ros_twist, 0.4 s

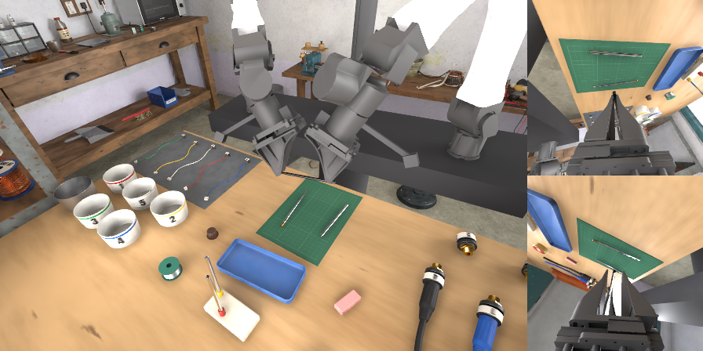R 351 -33 93, 11 57 -81, -95 -18 -26, 24. L 332 82 97, 24 -45 -86, 97 17 18, 5. Camera 763 246 474, -62 -48 -62, -55 83 -10

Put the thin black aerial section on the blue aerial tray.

right_twist: {linear: {x: 0.003, y: 0.003, z: 0.000}, angular: {x: 0.01, y: -0.01, z: 0.00}}
right_gripper: {position: 0.000}
left_twist: {linear: {x: -0.002, y: 0.000, z: 0.000}, angular: {x: 0.00, y: 0.01, z: -0.01}}
left_gripper: {position: 0.000}
